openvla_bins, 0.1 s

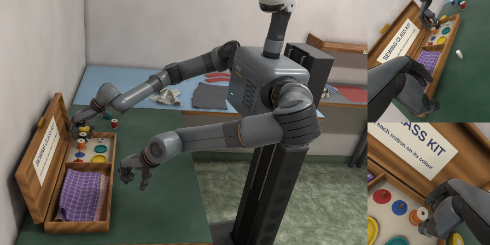R -420 54 1337, -12 86 49, -99 -5 -16, 40, tips 16 19 123, 26 75 125, 6 75 124, -13 41 67. L -156 192 1038, -12 87 48, 83 35 -43, 40, tips 17 -19 124, 26 -75 125, 6 -75 125, -13 -40 67. Camera 1625, 12 -87 -48

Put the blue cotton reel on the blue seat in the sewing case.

130 124 130 128 128 128 111 129 127 128 128 129 128 128 128 128 128 128 128 128 128 128 128 128 128 106 128 128 128 128 128 128 128 128 128 128 128 128
